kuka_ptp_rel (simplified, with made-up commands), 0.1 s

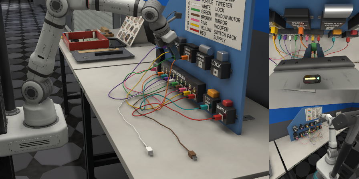R joints 30 16 83 22 57 -45, 623 -246 247, 51 7 -86, 12 -99 0, 17. Torso joints 365. Base. Camera 36 -1516 604, 29 90 -34, 95 -31 -1

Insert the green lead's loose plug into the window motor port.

PTP_REL {A1 0.83, A2 2.23, A3 -2.55, A4 -0.63, A5 -0.20, A6 1.88}
GRIP(0.0)
